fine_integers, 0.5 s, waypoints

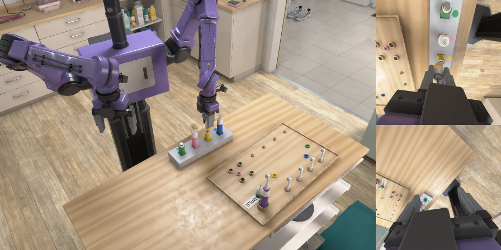R 474 -159 367, 0 0 -100, -57 -82 0, 94. L 365 233 142, 1 0 -100, -100 -3 -1, 25. Base. Camera 1244 -270 1004, -69 32 -65, 46 89 -5
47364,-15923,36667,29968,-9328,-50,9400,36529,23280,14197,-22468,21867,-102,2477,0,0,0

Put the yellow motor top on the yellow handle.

47480,-15921,36623,29969,-9326,-47,9400,35722,23255,13753,-29923,9528,20,0,2,-8,1
